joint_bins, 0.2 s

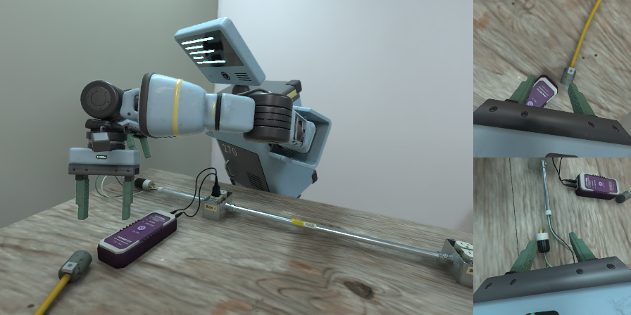R joints 100 40 -55 110 -78 85 -64, 463 -92 133, -6 58 -82, 76 56 34, 66. L joints 134 30 -103 69 -89 93 96, 645 279 130, 13 22 -97, 86 -51 0, 66. Torso joints 402. Base. Camera 722 763 379, -60 -75 -27, -79 61 7

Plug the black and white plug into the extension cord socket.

128 129 128 128 128 128 127 151 128 127 128 128 128 128 128 153 128 129 127 125
